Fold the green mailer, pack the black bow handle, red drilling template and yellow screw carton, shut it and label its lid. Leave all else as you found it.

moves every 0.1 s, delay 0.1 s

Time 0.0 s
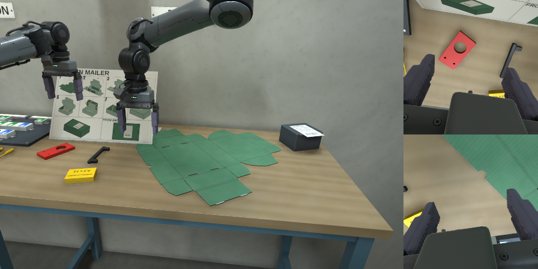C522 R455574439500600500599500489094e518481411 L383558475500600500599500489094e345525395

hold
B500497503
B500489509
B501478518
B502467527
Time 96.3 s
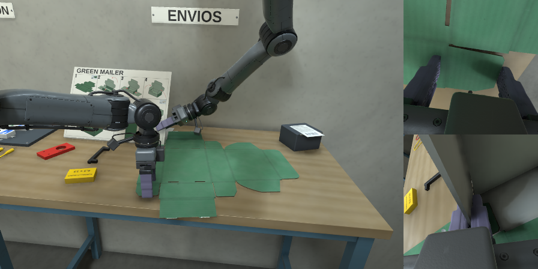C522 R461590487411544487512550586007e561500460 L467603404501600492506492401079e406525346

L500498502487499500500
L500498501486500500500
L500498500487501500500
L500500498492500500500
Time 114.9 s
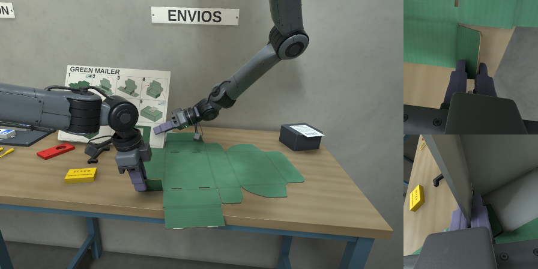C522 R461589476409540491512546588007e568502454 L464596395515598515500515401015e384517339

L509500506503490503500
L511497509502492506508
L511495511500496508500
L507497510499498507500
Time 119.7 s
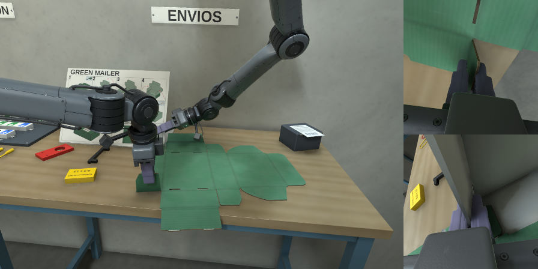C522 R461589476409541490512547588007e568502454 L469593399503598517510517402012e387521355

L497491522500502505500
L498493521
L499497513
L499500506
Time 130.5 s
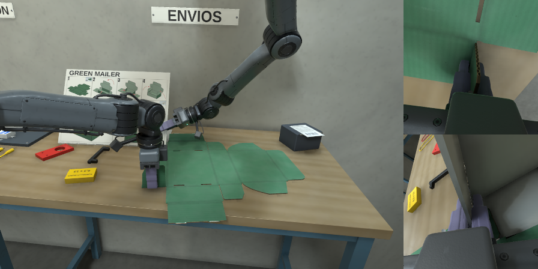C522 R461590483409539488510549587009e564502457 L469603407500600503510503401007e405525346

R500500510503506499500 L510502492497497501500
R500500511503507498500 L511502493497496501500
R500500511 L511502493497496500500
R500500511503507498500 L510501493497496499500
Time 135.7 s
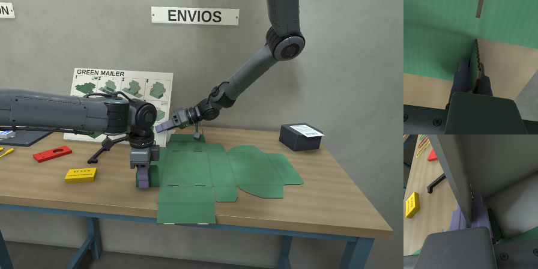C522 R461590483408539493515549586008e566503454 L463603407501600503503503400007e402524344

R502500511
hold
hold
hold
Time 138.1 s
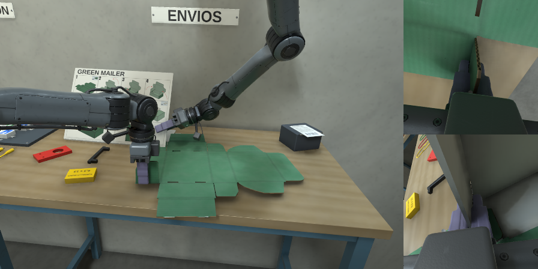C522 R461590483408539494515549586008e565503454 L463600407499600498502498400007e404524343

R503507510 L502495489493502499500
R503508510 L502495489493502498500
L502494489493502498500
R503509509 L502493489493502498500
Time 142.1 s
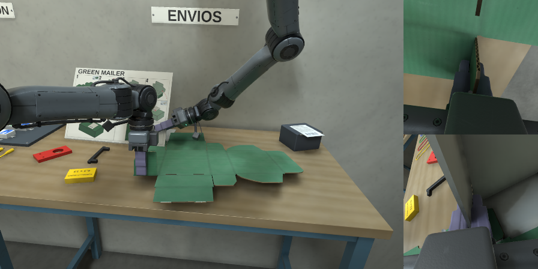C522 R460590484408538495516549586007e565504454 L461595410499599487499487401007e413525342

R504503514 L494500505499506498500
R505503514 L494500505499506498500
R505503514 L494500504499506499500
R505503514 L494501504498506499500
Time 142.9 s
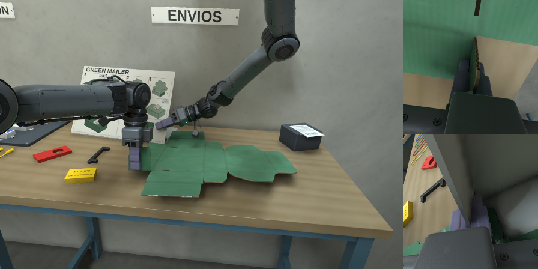C522 R460590491408539497518549586007e562504456 L456594417498599489491489401007e414526344

R506502509 L497501496497505499500
R506502511 L494501498497506499500
R506503513 L491501500497506499500
R507503515 L489501502498506499500
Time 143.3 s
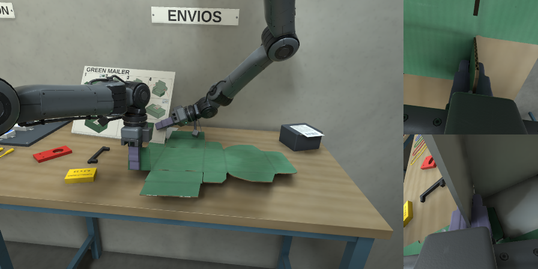C522 R460590491408539497518549586008e562504456 L455594417498599489489489401008e414526345

R508503517 L487500503498506499500
R510503518 L486500504498506500500
R512504519 L486500505498506500500
R513504520 L485500506499506500500
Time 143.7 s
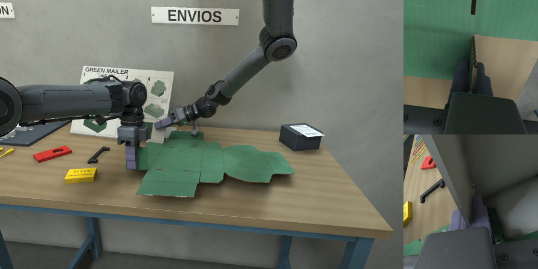C522 R459590491408539496517549586008e560503457 L453595418498599488483488402009e415526345

hold
hold
R513504517 L491501502
hold
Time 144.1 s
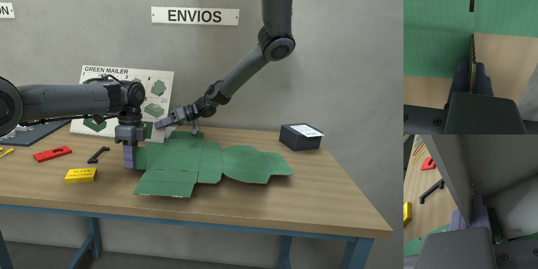C522 R459590493408539496517549586008e559504457 L451594419497599488480488403009e415526345

hold
R510503511 L494500500
R506502507 L497500499
R503501502 L499500498
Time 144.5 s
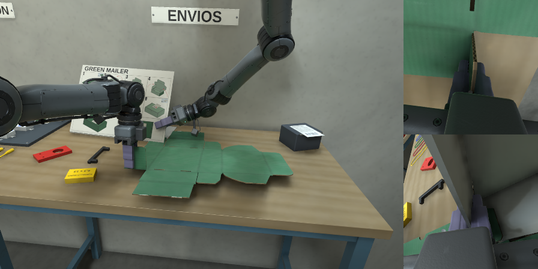C522 R459590493408539496516549586007e559504457 L451595420498599489480489403009e415526345

R500500499 L502500497
R499500498 L503499497
R499500499
hold
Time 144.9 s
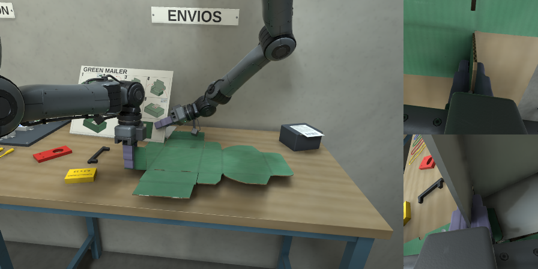C522 R459590493409540496517548586007e560503457 L451595420498599488481487403008e415526345

hold
hold
hold
R499500498507500499500
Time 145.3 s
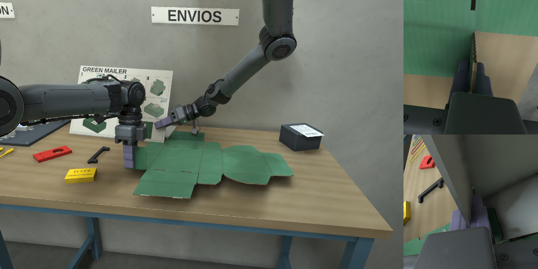C522 R459590492409540496517548586007e560503457 L451594419497599488481487403008e415526345

R498500496512500498500e508497499
R498501495514500497500e508498498 L502500499
R498502494514501497500
R498504493513501498500
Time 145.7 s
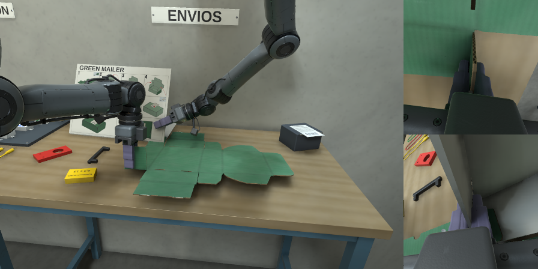C522 R459589491410543500518537591008e563502457 L451595419497599487481487403008e415526345

R498506493513501498500
R498507492511501497500
R498508492509502498500
hold
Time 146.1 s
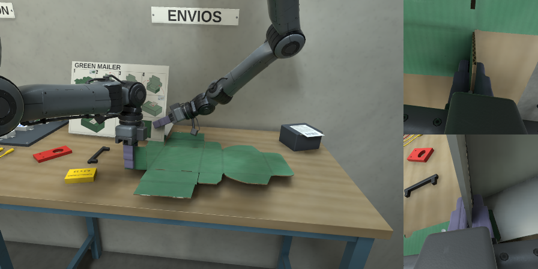C522 R458587490410544506518524595009e566501456 L451595419496599487480487403008e415526346

R498510494504501499500
hold
hold
L501499498
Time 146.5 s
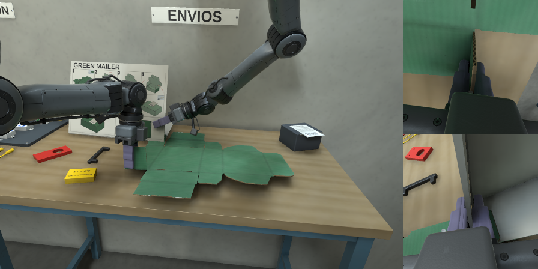C522 R458587490411544507518521596010e567501456 L451595419495599487481486403008e414526346

L500499498
L499500497
L499500498
hold
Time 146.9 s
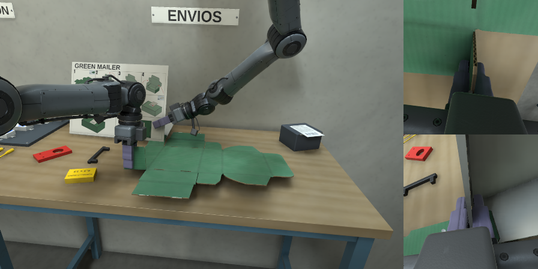C522 R458587490410544507518521596010e567501456 L450595419495599488481487403008e414526345

L500499498
L500499498
hold
hold
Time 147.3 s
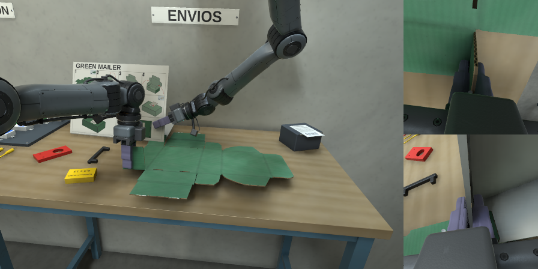C522 R458587489410544507518521596010e567502455 L449595419495599488481487403008e413526345

hold
R498509495
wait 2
R499509499497501500500 L501500498499502497500
R500509502491501501500 L502500499499501497500
R500508505489501502500
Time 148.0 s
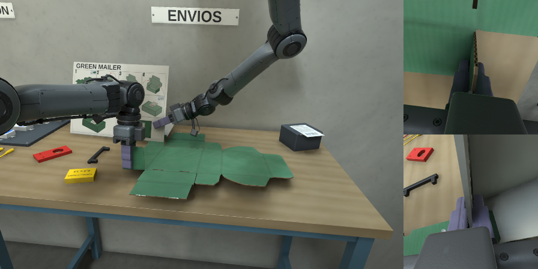C522 R459587490410543506518525595009e566502455 L449595419495599488481487403008e414526345

R500507506489500501500 L501500499499501497500
R500505506491499501500
R500504506493499500500 L501500499499501497500
R501503505497499500500
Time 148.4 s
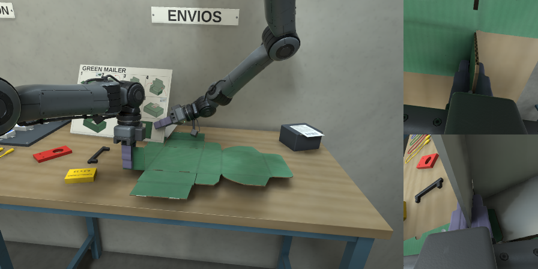C522 R459589491408540499518544588008e562503456 L450595419496599488483487402008e414526345

L501500499
R500501502502499499500
R501501502
hold
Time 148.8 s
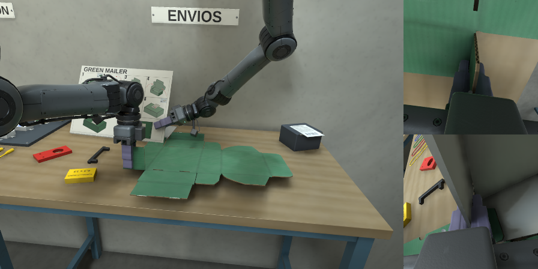C522 R459590492408539497518548586007e561504457 L450595419497599488483487402008e415526345

hold
hold
hold
hold
R512501500 L512504496501502499500
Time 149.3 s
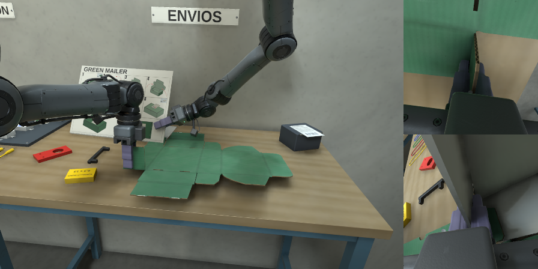C522 R459590492408540497518548586007e561503457 L450595419497599488483487402008e415526345

R524501498 L524509494503502498500
R531500496 L529510493503502498500
R530500496 L528510494503502498500
R529500497 L528510494503502498500
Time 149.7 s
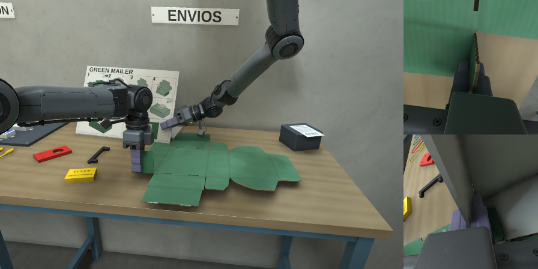C522 R467590491408540497518548586007e566502455 L458598418497600492484492402008e413526347

R530501497 L529509494504502497500
R530501497 L529509495504502497500
R527500497 L526509495503502498500
R518500498 L517506496
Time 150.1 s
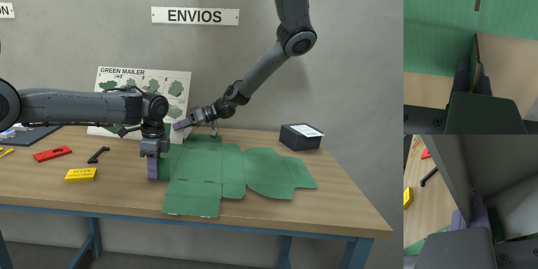C522 R479590490408540497518548586007e574499453 L470602416499600499485498401007e411527352

hold
hold
hold
L499503499500503499513
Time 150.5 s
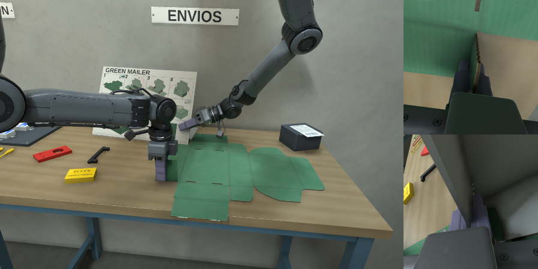C522 R483590489408540497518548586007e576498452 L475602416499600500486500401007e412527354

hold
hold
hold
hold
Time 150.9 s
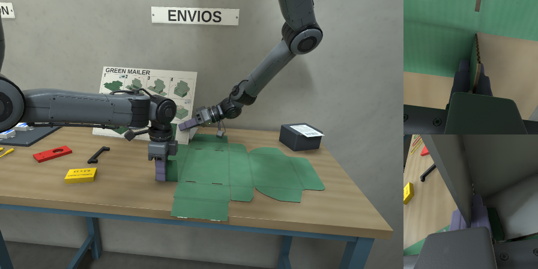C522 R484590489409540497518548586007e576498452 L475603416499600501486501401007e411527354

L500501500499501499500
hold
hold
hold
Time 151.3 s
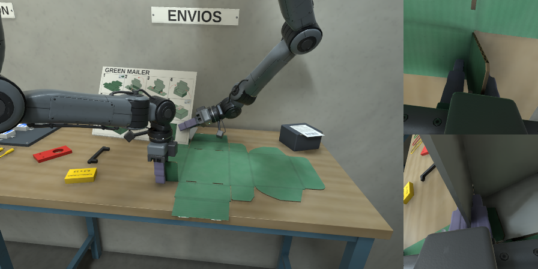C522 R483590489409540497518547586007e576498453 L475603416500600500484500401020e412527354

L516500500500497500500
L529501498500493500500
L523500499
hold
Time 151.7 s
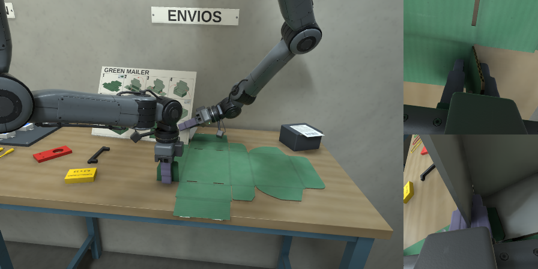C522 R483590489409541496517547586007e576498453 L481603416500600500489500401020e416527356

hold
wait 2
L500500500500500500480
hold
hold
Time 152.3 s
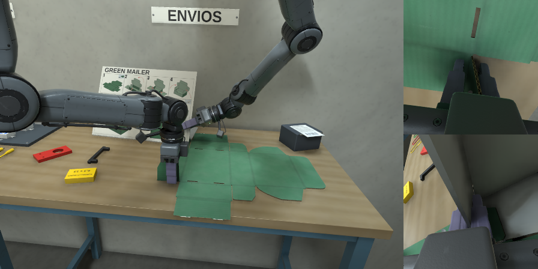C522 R484590489409541497518547586007e576497453 L483603415500600500490500401020e417527357

hold
hold
hold
L500500499500500500500
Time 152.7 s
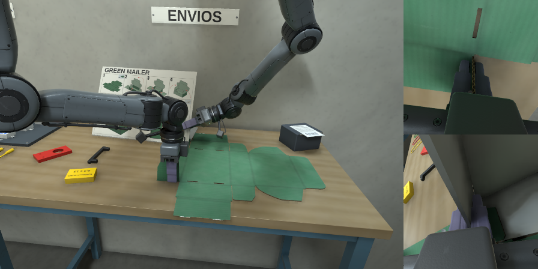C522 R484590489409540496518547586007e576498453 L483603416500600500490500400006e417527357

hold
hold
R501501501 L499501500
R502501501 L497501500e503500494
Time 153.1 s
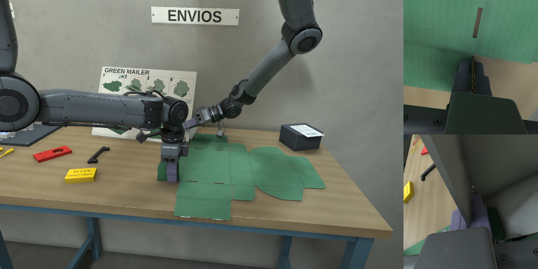C522 R484590489409540496517548586007e576498453 L483603416499600500491500400007e416527358

R503501502 L496501500499502499500
L495501499
R504502502 L495501500
L494501500
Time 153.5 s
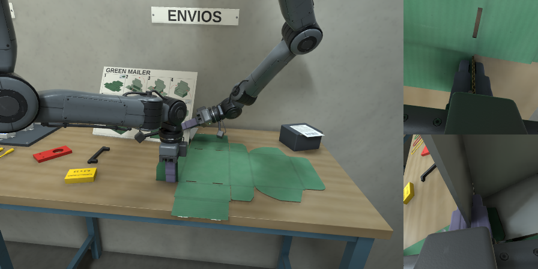C522 R484590489408540497518548586007e576498452 L482603416499600500489500401007e416527357

R505502503
hold
hold
hold
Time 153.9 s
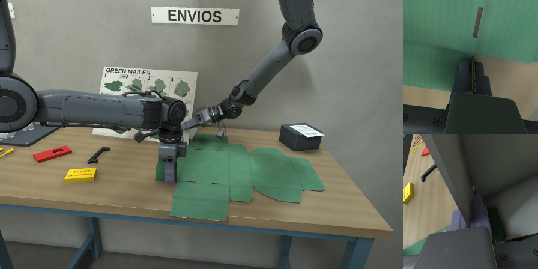C522 R484590489408540497518548586007e576498452 L481603415499600500489500401007e416527357

R506502503 L496501500499501498500
R507502503 L494501501
R508502503 L493501501499501498500
R509501504 L492500502
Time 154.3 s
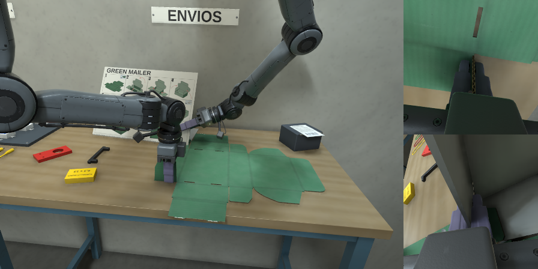C522 R484590489408539497518548586007e576498452 L480603415498600500487500401007e416527357

hold
L495501503500500498500
hold
R508501505
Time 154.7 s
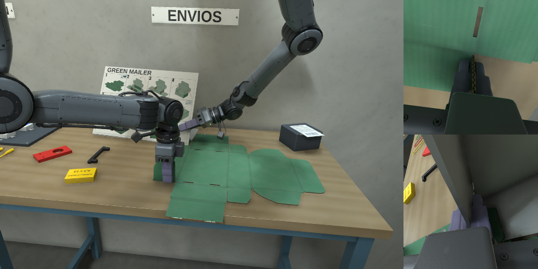C522 R484590489408539497517548586007e576498452 L480603415500600500486500401007e415527356

hold
L493500502500501499500
L490501502499502500500
L488501502499502500500
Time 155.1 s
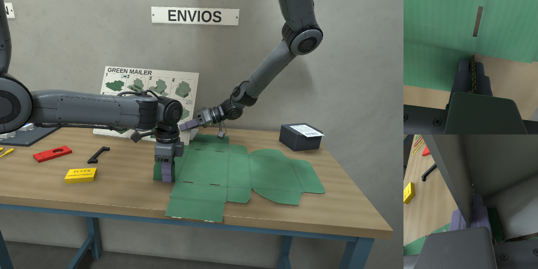C522 R484590488408539497518549586007e576498452 L479603415500600501485501401007e414527355

L489501503500502500500
L490501504
hold
hold
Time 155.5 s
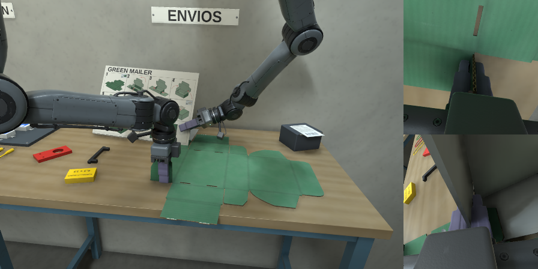C522 R484590488408539497517549586007e576498452 L477603415499600500483500401007e413527354

hold
L491501503499502500500
L489501503499503500500
L487501504499503500500
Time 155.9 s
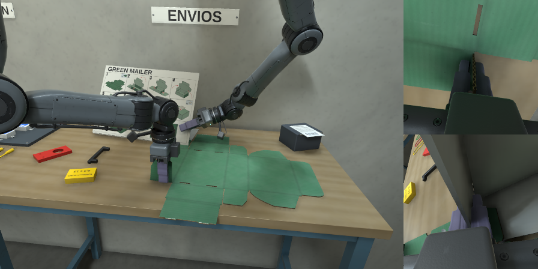C522 R484590488408539497517549586007e576498452 L476603415500600500481500402007e413527354

L487501504500503500500
hold
L491501505
hold
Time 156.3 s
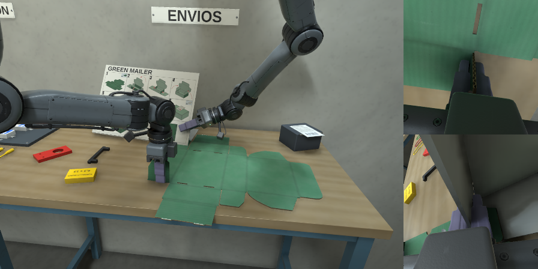C522 R484590488408539497517549586007e576498452 L475603415500600500479500402007e412527353

hold
L491501504500502500500
L489501504499503500500
L487501504499503499500
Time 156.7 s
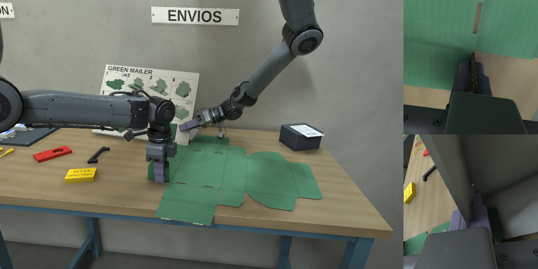C522 R484590488408539497517549586007e576498452 L474603415499600500478500402007e411527353

L487501505500504499500
L487501506500504500500
L487501506499504500500
L488501506
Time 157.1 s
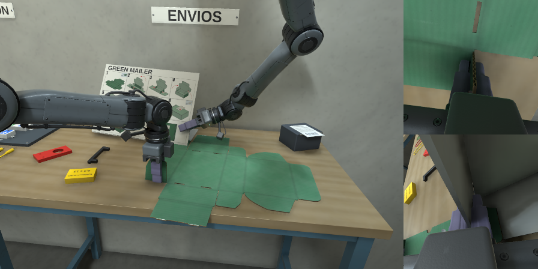C522 R484590487408538497517549586007e576498452 L472603415500600500475500403007e410526352

hold
hold
hold
hold
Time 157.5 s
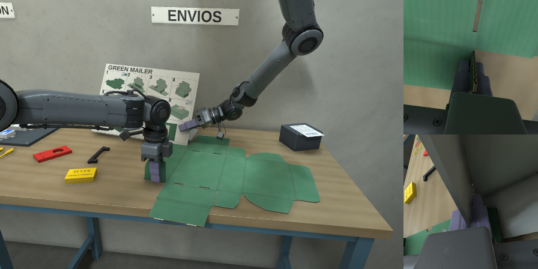C522 R484590487408539497517549586007e576498452 L471603415500600500475500403007e410526352

hold
hold
hold
hold
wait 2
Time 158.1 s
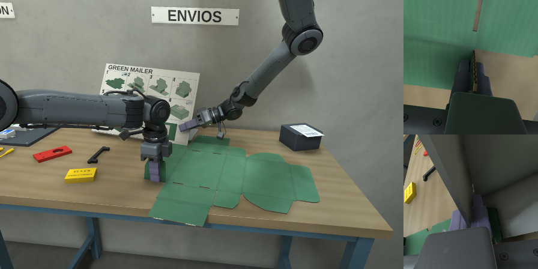C522 R484590488408539496517549586007e576498452 L471603415499600500474500403007e410526352

hold
hold
hold
hold
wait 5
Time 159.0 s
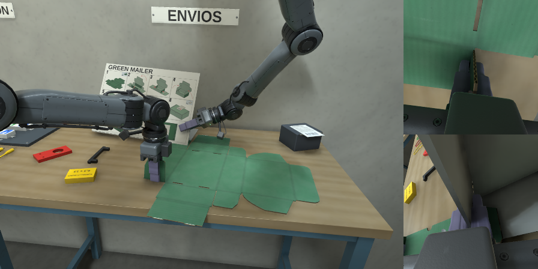C522 R484590488408539496517549586007e576498452 L470603416499600501474501403007e410526352

hold
hold
hold
hold
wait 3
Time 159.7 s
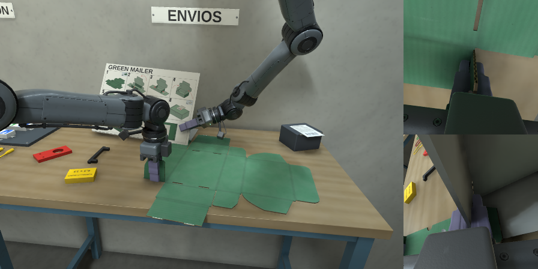C522 R484590488408539496517549586007e576498452 L470603416499600501474501403007e410526352

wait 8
L496501500
L495501501
L493501502
L492501503
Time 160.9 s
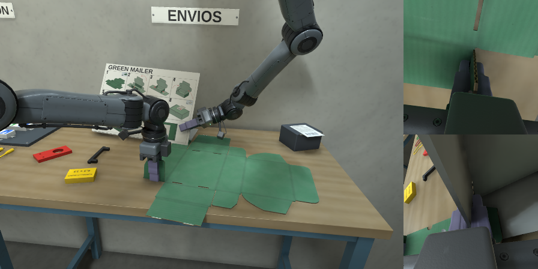C522 R484590488408539496517549586007e576498452 L470603416499600501474501403007e410526352

hold
L493501503499501499500
L493501503
L493501503
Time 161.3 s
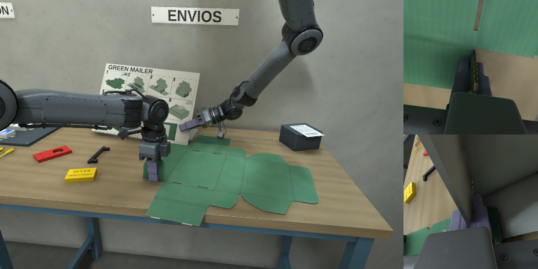C522 R484590488408539496517549586007e576498452 L469603416499600501474500404007e410526352

L493501503499501499500
L492501504
L492501504499501499500
hold
